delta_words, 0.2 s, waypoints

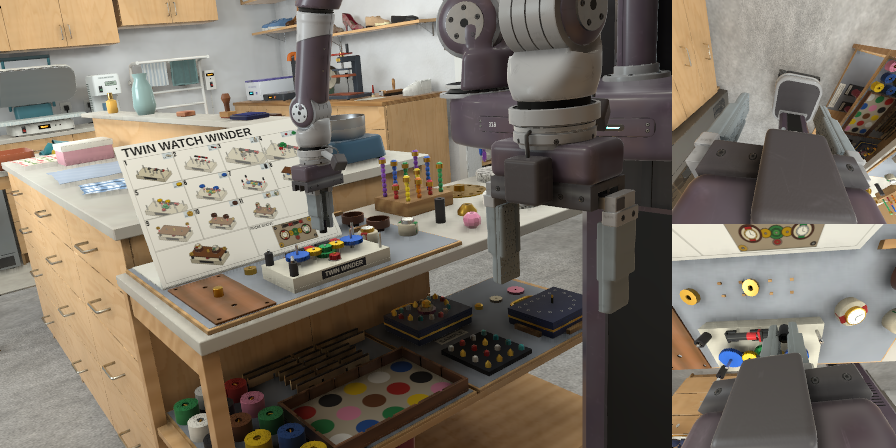R -61 317 1187, -1 100 0, 73 0 68, 14. L 171 206 498, 0 100 0, -60 0 80, 94. Base. Camera 401, -3 26 96, 99 10 0

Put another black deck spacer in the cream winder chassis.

R right 36 up 22 away 9 ccw 12 tipright 1 close 14 L right 0 tipaway 0
